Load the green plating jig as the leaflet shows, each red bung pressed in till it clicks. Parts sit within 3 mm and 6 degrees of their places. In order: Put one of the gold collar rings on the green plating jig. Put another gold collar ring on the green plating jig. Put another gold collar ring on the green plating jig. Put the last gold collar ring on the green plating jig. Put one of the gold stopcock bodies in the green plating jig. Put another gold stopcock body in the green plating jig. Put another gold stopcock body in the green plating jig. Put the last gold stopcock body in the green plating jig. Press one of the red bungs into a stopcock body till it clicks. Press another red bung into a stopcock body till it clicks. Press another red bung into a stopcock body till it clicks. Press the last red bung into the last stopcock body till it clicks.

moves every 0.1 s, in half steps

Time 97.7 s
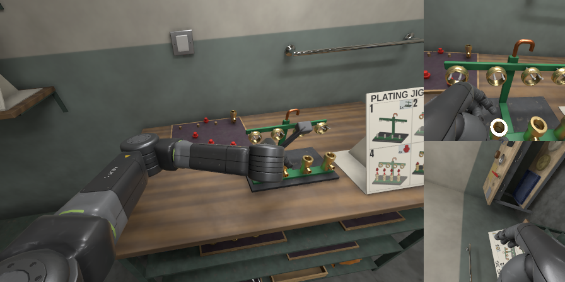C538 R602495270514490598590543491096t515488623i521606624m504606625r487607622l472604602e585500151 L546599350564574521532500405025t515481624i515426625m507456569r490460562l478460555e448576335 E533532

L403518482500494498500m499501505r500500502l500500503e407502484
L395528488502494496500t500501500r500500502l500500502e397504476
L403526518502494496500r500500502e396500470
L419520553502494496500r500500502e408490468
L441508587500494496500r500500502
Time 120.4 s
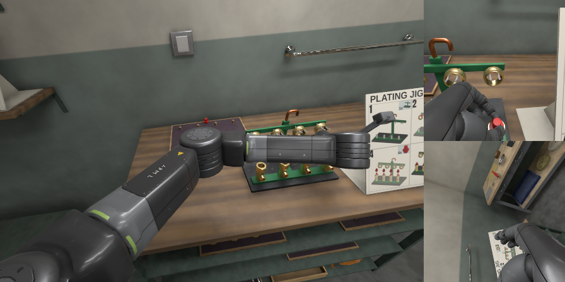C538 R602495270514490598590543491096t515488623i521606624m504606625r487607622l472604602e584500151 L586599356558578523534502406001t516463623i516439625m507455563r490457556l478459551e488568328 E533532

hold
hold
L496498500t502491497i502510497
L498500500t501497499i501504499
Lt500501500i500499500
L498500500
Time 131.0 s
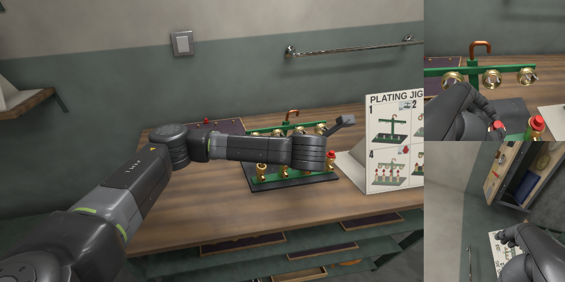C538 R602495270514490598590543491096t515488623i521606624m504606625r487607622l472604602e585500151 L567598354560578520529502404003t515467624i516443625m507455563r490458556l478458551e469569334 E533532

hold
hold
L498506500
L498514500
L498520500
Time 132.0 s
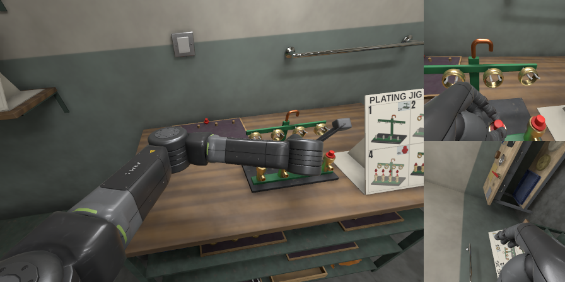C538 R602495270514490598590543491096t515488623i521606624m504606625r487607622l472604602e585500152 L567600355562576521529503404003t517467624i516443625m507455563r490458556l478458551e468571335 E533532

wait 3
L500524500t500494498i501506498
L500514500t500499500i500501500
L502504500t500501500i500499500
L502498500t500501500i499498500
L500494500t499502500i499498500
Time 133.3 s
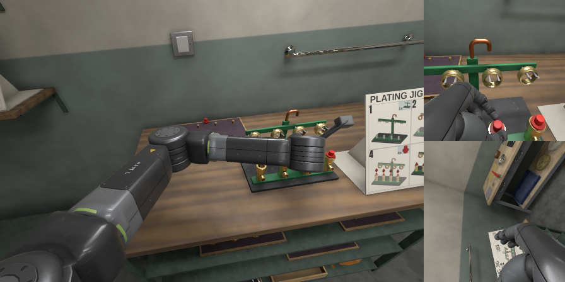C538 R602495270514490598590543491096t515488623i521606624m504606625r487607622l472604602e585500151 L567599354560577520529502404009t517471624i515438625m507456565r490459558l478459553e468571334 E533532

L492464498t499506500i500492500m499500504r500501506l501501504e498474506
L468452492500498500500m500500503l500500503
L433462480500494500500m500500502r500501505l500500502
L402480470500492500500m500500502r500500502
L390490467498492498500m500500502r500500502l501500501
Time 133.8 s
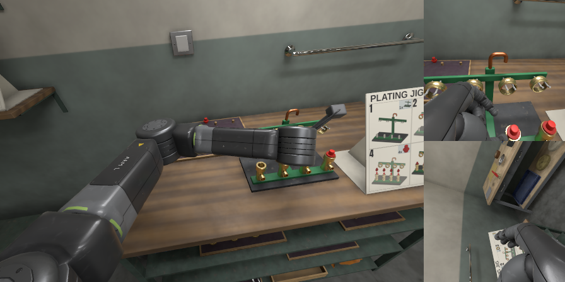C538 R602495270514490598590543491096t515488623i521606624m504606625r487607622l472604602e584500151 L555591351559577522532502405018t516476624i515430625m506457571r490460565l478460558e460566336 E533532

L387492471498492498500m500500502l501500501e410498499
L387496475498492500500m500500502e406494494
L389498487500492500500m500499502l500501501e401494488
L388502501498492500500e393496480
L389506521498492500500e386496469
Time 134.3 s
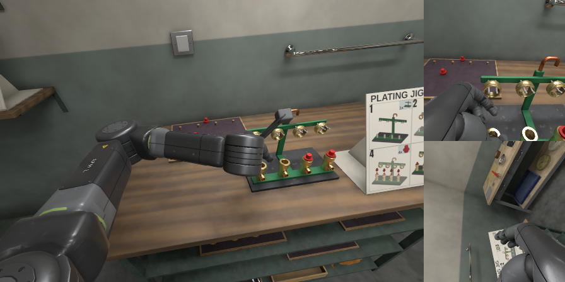C538 R602495270514490599590543492096t515488623i521606624m504606625r487607622l472604602e585500151 L528590348559577525538501408019t516477624i515429625m506456574r490460566l479461559e436566335 E533532

L394510538498494500500e388494459
L401516552500494500500e391496453
L408518563500494500500e403492452
L418520573
L423520582500496500500
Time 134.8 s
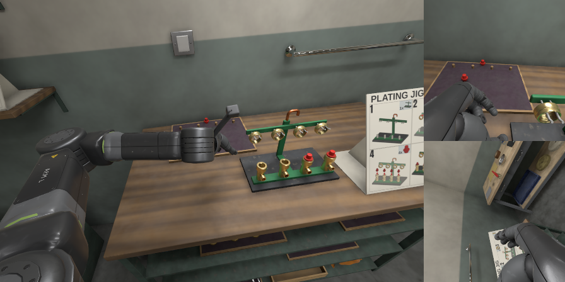C538 R602495270514490599590543491096t515488623i521606624m504606625r487607622l472604602e585500151 L505594362558577528543501410019t516477624i515429625m506456574r490460566l478461559e410564325 E533532

L425522586500496500500
L429522584500496500500
L429524586500496500500
L431522586500496500500
L431522586500496500500t499500500
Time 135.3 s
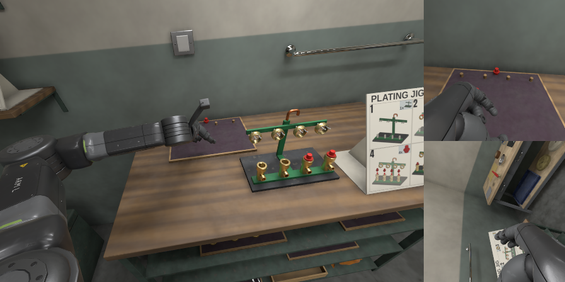C538 R602495270514490599590543491096t515488623i521606624m504606625r487607622l472604602e585500151 L488600384557577529545500411019t516477624i515429625m506456574r490460566l478461559e399563318 E533532

L433522584500496500500e489496489
L433522584e492494494
L433522584500496500500
L444522571
L463524548
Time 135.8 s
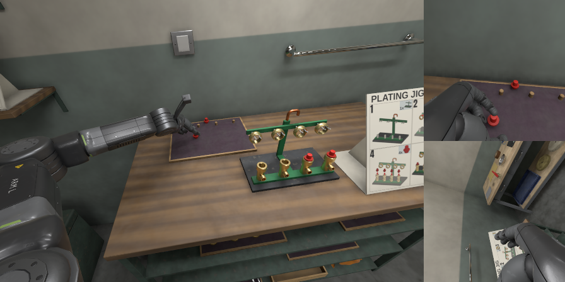C538 R602495270514490599590543491096t515488623i521606624m504606625r487607622l472604602e585500151 L472606405556577530548500412019t515477624i515429625m506456574r490460566l478461559e398563317 E533532

L480518527
L493510510
hold
L502498498500498500500
hold
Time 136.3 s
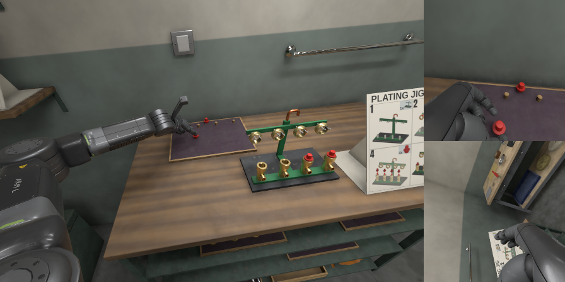C538 R602495270514490598590543491096t515488623i521606624m504606625r487607622l472604602e585500151 L469609409556577530548500412019t515477624i515429625m506456574r490460566l478461559e399564317 E533532

hold
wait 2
L504498500
L506498500
hold
hold
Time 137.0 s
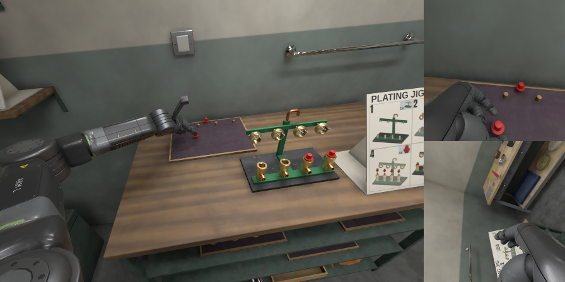C538 R602495270514490599590543491096t515488623i521606624m504606625r487607622l472604602e585500151 L470609409556577531548500412019t515477624i515429625m506456574r490460566l478461559e399564317 E533532

hold
L502506508
L501516518
L501522516
L501522510t500497500i499501500
L502518502t500495500i499503500
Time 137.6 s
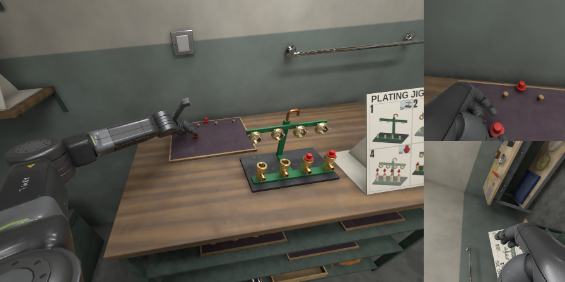C538 R602495270514490599590543491096t515488623i521606624m504606625r487607622l472604602e585500151 L470612412556577531548500412018t515476624i515429625m506456574r490460566l478461559e401566319 E533532

L502516500
L502510498t500496500i500504500
Lt500496500i500504500
Lt500496500i500504500
Lt500496500i500504500
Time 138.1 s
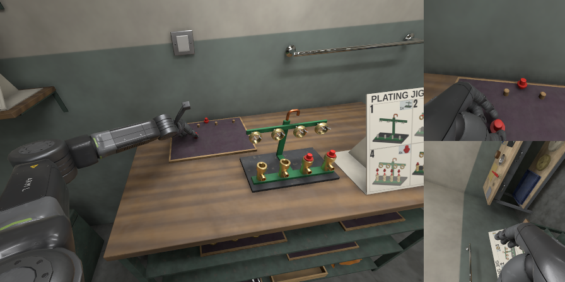C538 R602495270514490599590543491096t515488623i521606624m504606625r487607622l472604602e585500151 L470615412556577531548500412009t515469624i515435625m506456574r490460566l478461559e401566319 E533532

Lt500496500i500504500
Lt500496500i500504500
Lt500496500i501504500
Lt500500499i500501500
Lt501495498i501505498m500500499r500500499
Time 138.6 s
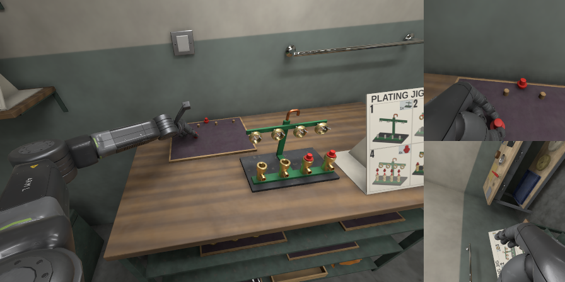C538 R602495270514490599590543491096t515488623i521606624m504606625r487607622l472604602e585500151 L470615412556577531548500412003t515466625i516438626m506456574r490460566l478461559e401566319 E533532

Lt501490497i501509497m500500497r500500497l501499498
Lt501487496i502512496
L502486498m500500497r500500497l501500497
L502462498m500500497r500500497l500500498
L515446483m500500497r500500497l500500498
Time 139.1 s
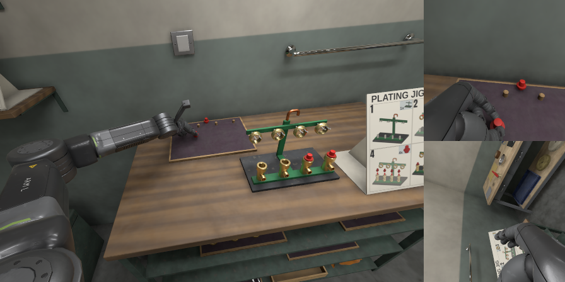C538 R602495270514490599590543491096t515488623i521606624m504606625r487607622l472604602e585500151 L470612411556577531548500412001t515464624i516439625m507456570r490460562l479461556e401566319 E533532

L533448458500502502500m500500497r500500497l500500498
L554458433500506504500
L565466420500506504500m500500497r500499497l500499498e496488498
L571474412498506504500e504488504
L573478412498506504500m500500497r500499498l500499498
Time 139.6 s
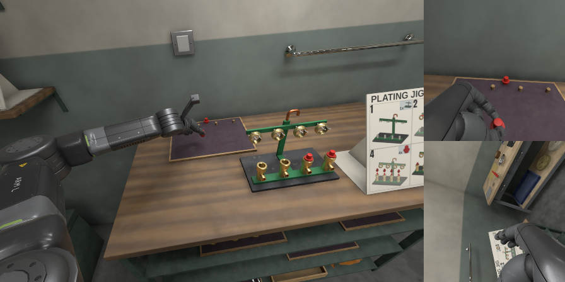C538 R602495270514490598590543491096t515488623i521606624m504606625r487607622l472604602e585500151 L482602396555578529546501411001t515464624i516439625m507456566r490459558l478460553e399563318 E533532

L573478412498508504500
L575478410500508504500m500499498r500499498l500499498
L573478410500506504500
L575478412498506504500
L575478414498506504500m500500499r499498500
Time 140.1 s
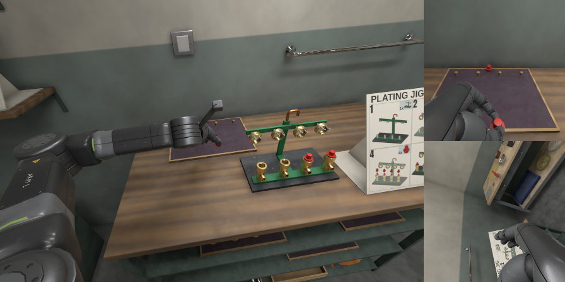C538 R602495270514490598590543491096t515488623i521606624m504606625r487607622l472604602e585500151 L498597373554580526541502409002t515464624i516439625m507455563r490458556l478458551e406564323 E533532

L579478417498508506500e562498542
L583480421498508506500e575494547
L588480429498510506500
L596482440498512508500
L603482456497514510500
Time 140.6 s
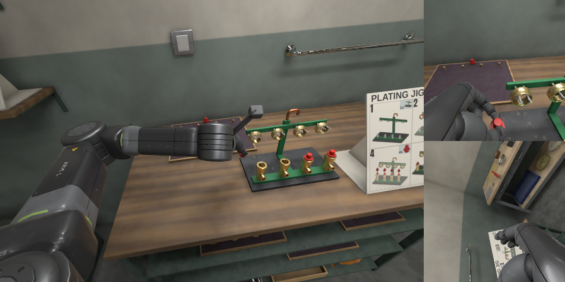C538 R602494270514490598590543491096t515488623i521606624m504606625r487607622l472604602e585500151 L516593355552582522535502406002t515464624i516439625m507455562r490457556l478458551e425564333 E533532

L608486476497514510500
L613492493497514510500e611490525
L596502504498512508500e591490513
L570512506500508504500
L538516504
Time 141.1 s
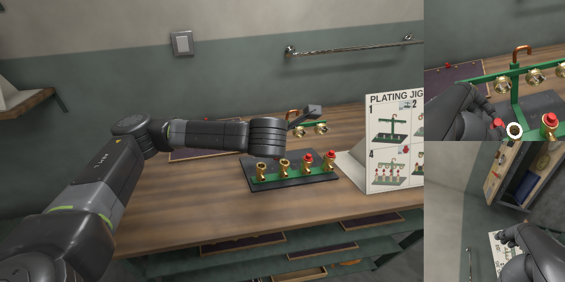C538 R602495270514490598590543491096t515488623i521606624m504606625r487607622l472604602e584500151 L541592350547587515524503403002t515464624i516439625m507455562r490457556l478458551e450563337 E533532

L514510503
hold
hold
hold
hold
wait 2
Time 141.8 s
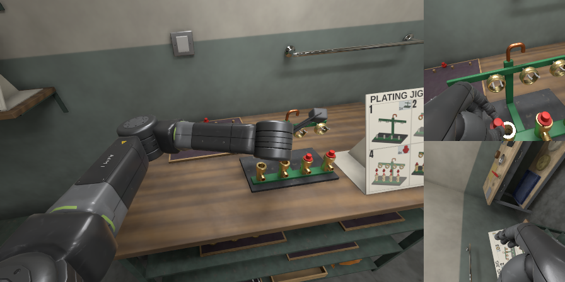C538 R602495270514490598590543491096t515488623i521606624m504606625r487607622l472604602e585500151 L544594350548587514523503403002t515464624i516439625m507455562r490457556l478458551e451564337 E533532

L496498500
hold
hold
Lt502489497
hold
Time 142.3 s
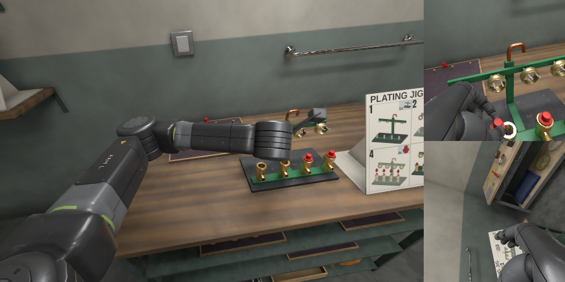C538 R602495270514490598590543491096t515488623i521606624m504606625r487607622l472604602e585500151 L544594350548587514523503403002t516464624i516439625m507455562r490457556l478458551e451564337 E533532

L500500500
L510504503
L522508503
L526512504
L520512503
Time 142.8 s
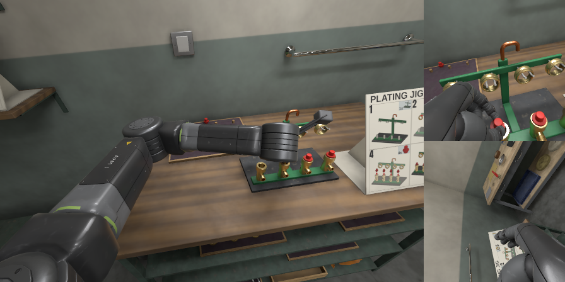C538 R602495270514490598590543491096t515488623i521606624m504606625r487607622l472604602e585500151 L548596350548587514523503403002t516464624i516439625m507455562r490457556l478458551e454565337 E533532

L512512503
L508510500500500498500
L500508500503500490500
L494508500503500482500
L488508499503500476500
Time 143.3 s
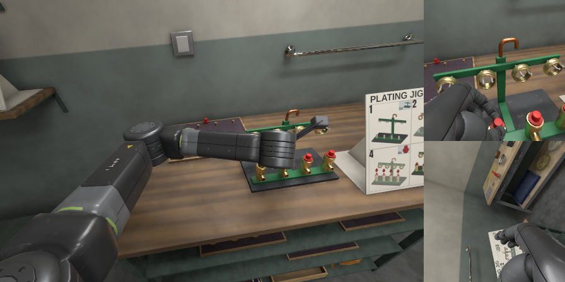C538 R602495270514490598590543491096t515488623i521606624m504606625r487607622l472604602e585500151 L549598351554583515524503403002t516464624i516439625m507455562r490457556l478458551e454568337 E533532

L488506497505500476500
L490502497503500482500
Le486500499
hold
hold
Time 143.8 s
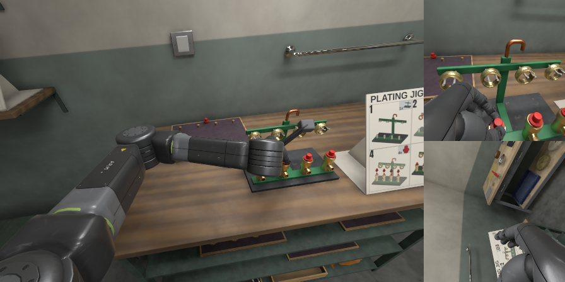C538 R602495270514490599590543491096t515488623i521606624m504606625r487607622l472604602e585500151 L548598350562577516524501403002t516464624i516439625m507455562r490457556l478458551e448570336 E533532

hold
L498508500
L498516500
L498520500
L498526500500500502500
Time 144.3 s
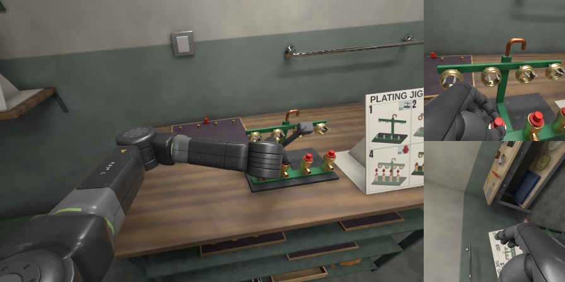C538 R602495270514490598590543491096t515488623i521606624m504606625r487607622l472604602e585500151 L548599351563576517524502403002t517464624i516439625m507455562r490457556l478458551e448571336 E533532

L500532500t499489496
L500536502
hold
hold
hold
L502522500t498494498i500506498
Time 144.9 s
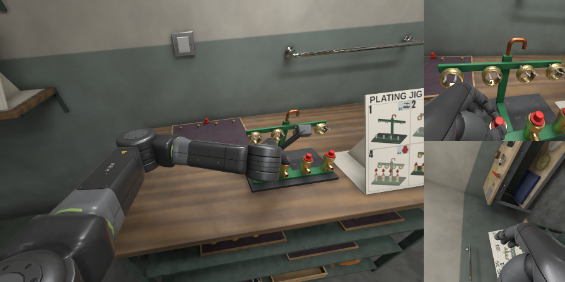C538 R602495270514490598590543491096t515488623i521606624m504606625r487607622l472604602e585500152 L548600351563575518524504403002t519464624i517439625m507455562r490457556l478458551e448572337 E533532

L502512500t500499500i500499500
L502502500t500501500
L500496502t500502500i500498500
L500494500t500502500i500498500
Li500498500
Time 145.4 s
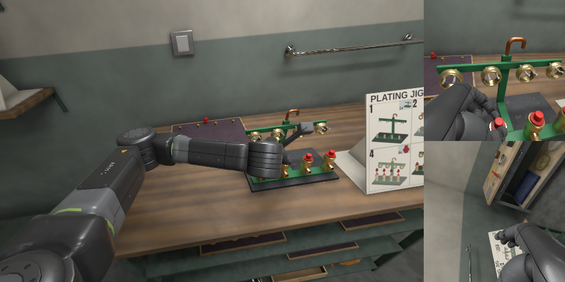C538 R602495270514490598590543491096t515488623i521606624m504606625r487607622l472604602e585500151 L548600350562577517524502403005t519466624i517437625m507455562r490457556l478458551e448571336 E533532

Lt500501500i500499500
Lt499503500i499500500m500501503r500501502l500501501
Lt498503500m500501506r500502506l501503503
L496486500t497509500i499494500r500501504l501502505
L492464498m500500505r500503504e498476504
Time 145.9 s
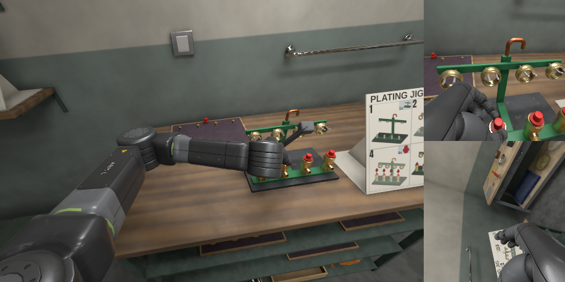C538 R602495270514490598590543491096t515488623i521606624m504606625r487607622l472604602e585500151 L548599350562577517524502403010t517471624i516435625m507456568r490458561l479461554e448571336 E533532

L471456490500494500500t498506500m499499504r500502504l500500502
L435470478500484498500i500498500m499500505l500500502
L403490474500476498500m500500502
L389500481500474498500m500500502r500499502l501500502e433500486
L391504506500474498500m500500502e419496483
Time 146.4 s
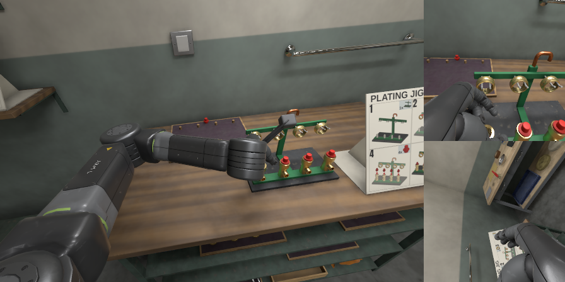C538 R602495270514490598590543492096t515488623i521606624m504606625r487607622l472604602e585500151 L531593347560576525537502407019t515477624i516430625m506456573r490460565l478461558e438568335 E533532

L402508536500476498500l500500502e417496477
L414514565500480498500e419498473
L427514584500484498500l500500501e428498472
L436516594500486500500e441494476
L446512599500488500500
